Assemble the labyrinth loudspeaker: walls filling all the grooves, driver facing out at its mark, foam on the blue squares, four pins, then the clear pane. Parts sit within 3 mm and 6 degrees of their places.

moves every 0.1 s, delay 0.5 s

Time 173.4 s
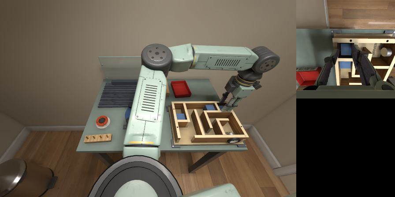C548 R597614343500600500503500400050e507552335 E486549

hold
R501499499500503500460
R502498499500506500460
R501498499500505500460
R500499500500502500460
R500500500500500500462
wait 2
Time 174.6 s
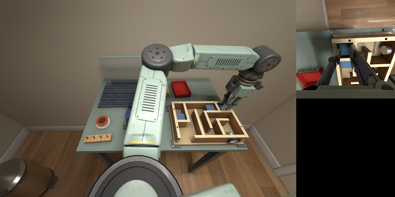C548 R597613343500600500497500400012e507552334 E486549

R500514500
R500514500
R500509500
R500504500
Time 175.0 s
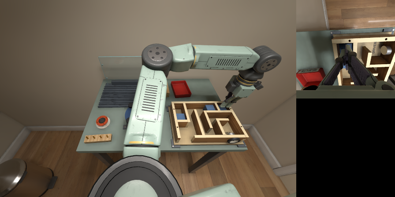C548 R597613343500600500497500400000e507552334 E486549

hold
R500502501500497500500
R500501501500494500500
R500500502500493500500
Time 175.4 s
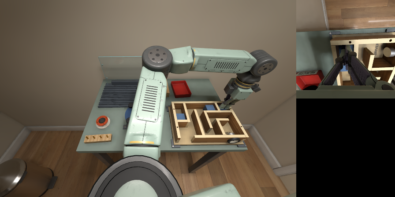C548 R597618343500600500497500400000e507554335 E486549

R501500502500493500500
hold
hold
R500496499
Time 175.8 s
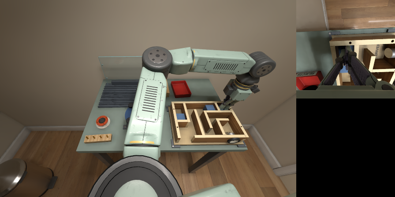C548 R597618343500600500501500400000e507555335 E486549

R500492499
R500488499500503500500
R499487500500505500540
R499490500500504500540
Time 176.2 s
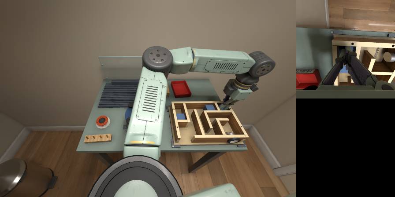C548 R598618343500600500507500400000e508554335 E486549

R500496500500502500540
R500500500500500500540
R500500500500500500538
R500500500
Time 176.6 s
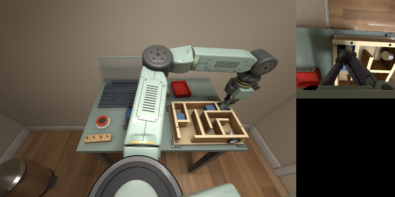C548 R598614343500600500504500400000e507552335 E486549

hold
hold
hold
hold
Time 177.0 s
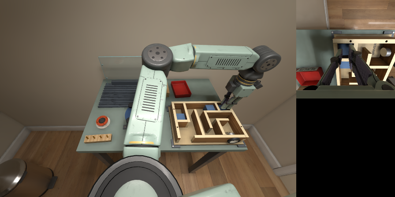C548 R597613343500600500503500400026e507552334 E486549

hold
hold
hold
hold
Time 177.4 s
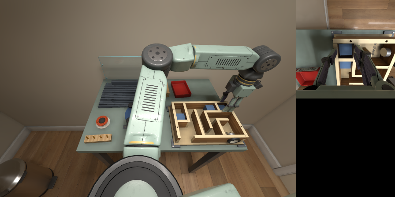C548 R597613343500600500502500400051e507552334 E486549

R500494500500500500465
R498486499500499500500
R489477497500498500500
R477473494500497500500
R462473491500496500500
R453478489499495500500
R447483487499494501500
R445487486499495501500e448500494
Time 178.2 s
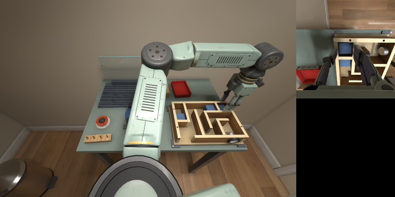C548 R596608342500600500504500400040e506550334 E486549

R445490486500495501500e448511495
R444492486499495500500e446511491
R445493486499495501500e448502484
R444492486499495501500e448500479
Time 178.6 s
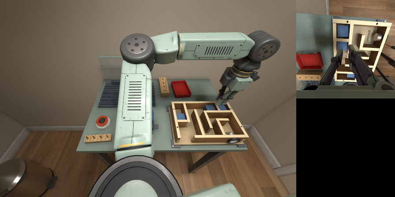C548 R576598337500600500511500401016e488543331 E486549

R444493486499495501500e448503476
R444493486499495501500e448502471
R445494486499495501500e449497464
R445494486499495501500e451500461
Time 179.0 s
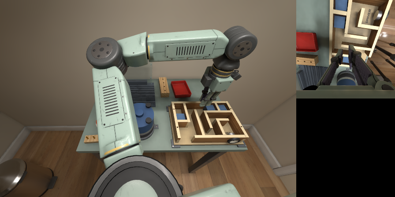C548 R556595332501600500517500401016e466546327 E486549

R444496486499495501500e452509460
R444497486499495500500
R444498486499494500500e456512450
R445498486500495501500e460501440
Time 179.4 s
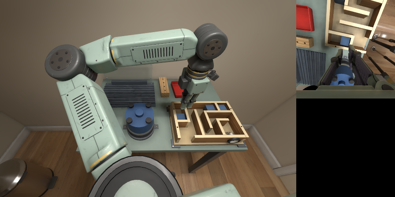C548 R531591325500600500525500403016e445546314 E486549

R444500486500495501500e466499434
R443501486499495501500e470499429
R444503486499495500500e476501426
R444504486499495501500e483499425
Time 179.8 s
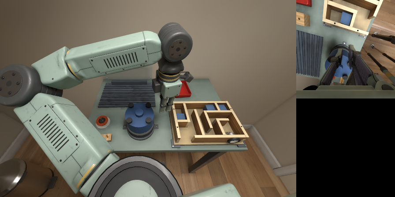C548 R511590320501600500532500405016e426550295 E486549

R444508486500495501500e491499425
R446512487500495501500e496503431
R448519488500495500500e502505437
R453526489499495500500e504507446
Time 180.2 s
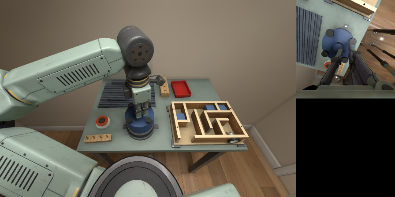C548 R488591313501600500538500408016e414550267 E486549

R461535491500495501500e503515459
R471541493500495501500e500523473
R483540496500496501500e499521486
R492534498500497501500
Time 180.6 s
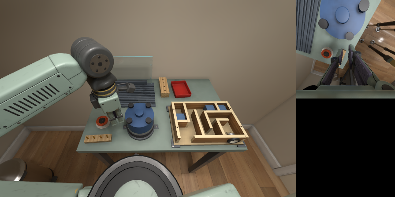C548 R466596308501600500545500410016e412552238 E486549

R498524499
R500515500
R500507500500499500500
hold
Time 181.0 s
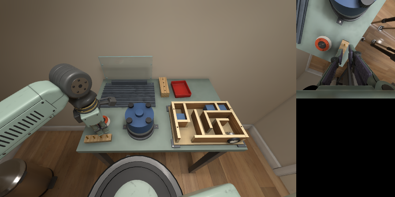C548 R453613304501600499551499414016e412560224 E486549

hold
hold
hold
hold
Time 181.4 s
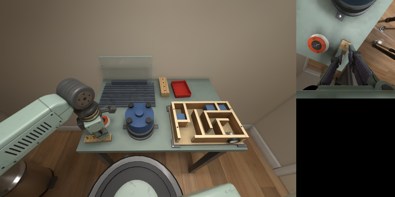C548 R453618304500600500552500415016e412563224 E486549

hold
R500502501
R500504502
R501508502
R501511501
R500512500
R500509500
R500505500
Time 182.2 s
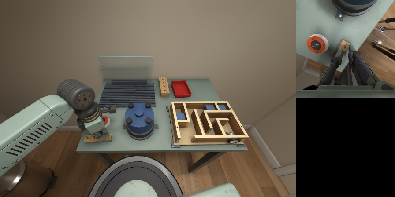C548 R453619304500600500552500415016e412563224 E486549

R500502500
hold
R500500500500500500484
hold
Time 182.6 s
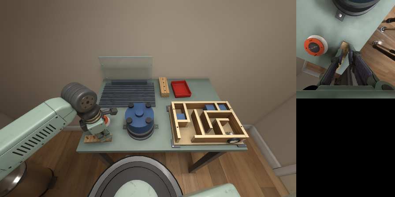C548 R453623305500600500552500415016e411565224 E486549

hold
hold
hold
hold
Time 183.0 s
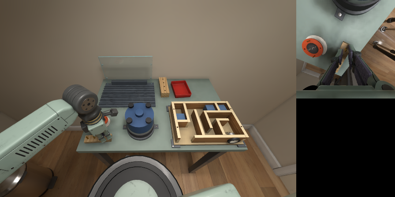C548 R453624305500600500552500415016e411566225 E486549

hold
hold
hold
hold
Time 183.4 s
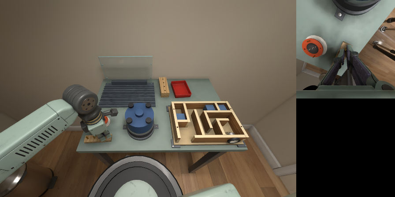C548 R453624305500600500552500415005e411566225 E486549

R500494500
R500485500
R500472500
R501460500
R507452502
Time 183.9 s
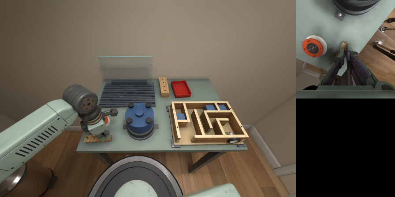C548 R453624305500600500552500415005e411566225 E486549

R515449503
R527454506
R537459508
R546469510
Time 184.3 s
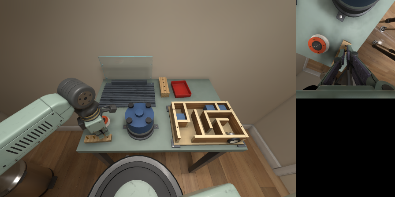C548 R453613305500600500552500415005e412560224 E486549

R550477511
R554483511e507479553
R556488511e506491563
R556492512e510495568
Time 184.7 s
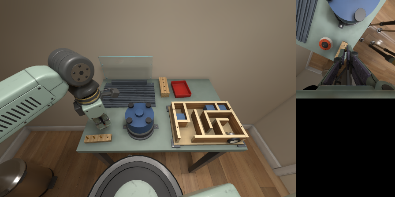C548 R463594307500600500552500415005e414548233 E486549

R556494513e516499573
R558496512e522503576
R556498512e528506573
R557500512e535503568
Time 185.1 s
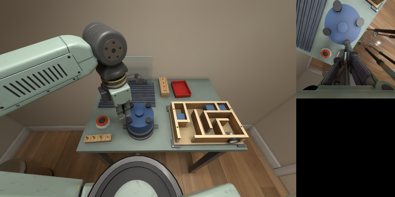C548 R487586312499600500552500415005e416538254 E486549

R557501512e541504564
R557502512e545501556
R557503512e549506553
R557505513e551502545
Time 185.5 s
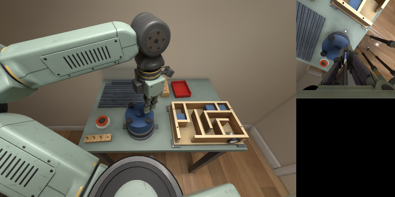C548 R507584317499600499552500415005e425538284 E486549

R558506513e553500538
R557506513e554506536
R557506512e555510532
R557508513e555505525
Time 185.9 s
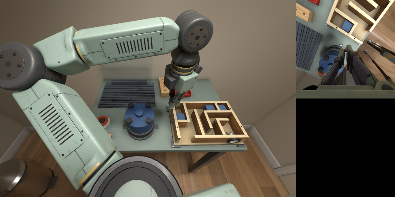C548 R530585322499600499552500415005e442538308 E486549

R555508512e553500517
R555508512e553500513
R556509513e554502510
R555511513e553505507
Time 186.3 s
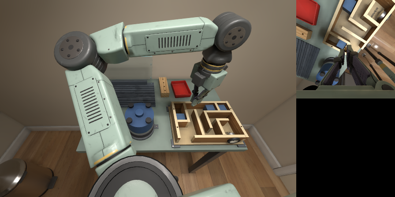C548 R554587327500600499552499415005e465541324 E486549

R554512513e552507505
R552516512e550510503
R547521511e545513501
R536526509
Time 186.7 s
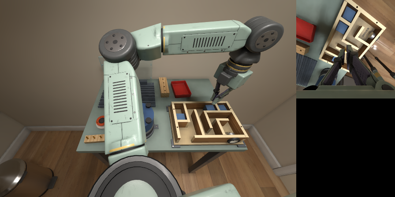C548 R579591333499600499552499415005e487541330 E486549

R522526507
R510522504
R503515502
R500508501
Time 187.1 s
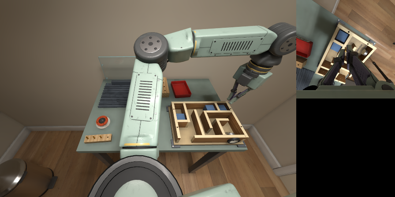C548 R600598337499600499552499415005e508545332 E486549

hold
hold
hold
hold
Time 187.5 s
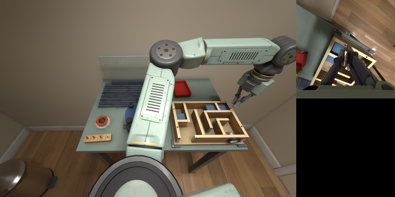C548 R604605339500600500552499415005e514549333 E486549

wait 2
R500502501
R501505501
R501507501
R500506500
R500504500
R500503500
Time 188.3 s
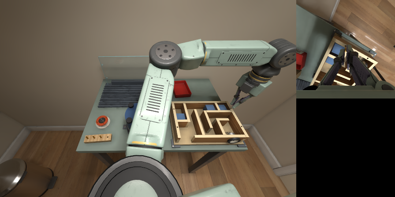C548 R604606339500600500552500415005e513550333 E486549

R501502499
hold
R500501499
R500502500500501501500
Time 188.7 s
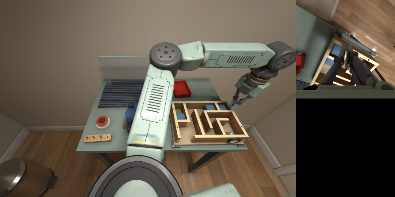C548 R604608339500600500552500415005e514551333 E486549

R500503500
R500504500500500500500
hold
hold
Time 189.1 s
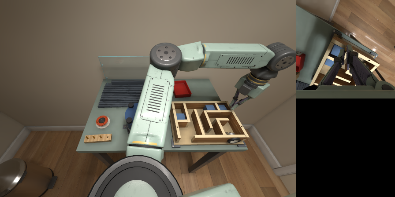C548 R604609339500600500552500415005e514551333 E486549

hold
R500504500
R499506500
R499507500
